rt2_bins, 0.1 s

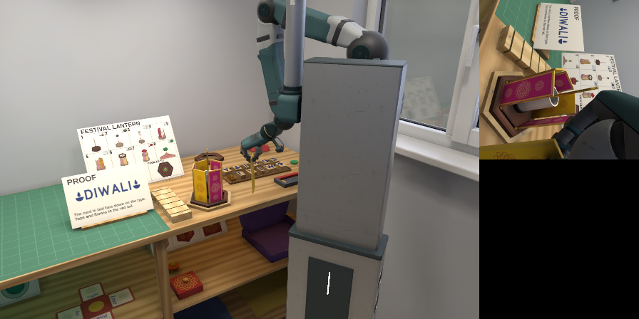R 134 406 196, 42 21 -88, -37 93 5, 0, tips 15 38 124, 20 52 125, 4 53 125. Base. Camera -1071 -211 729, 81 45 -37, 48 -88 -1

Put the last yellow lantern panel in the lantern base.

0 128 128 128 128 128 128 255 128 128 128 128 128 128 128 128 128 139 128 132
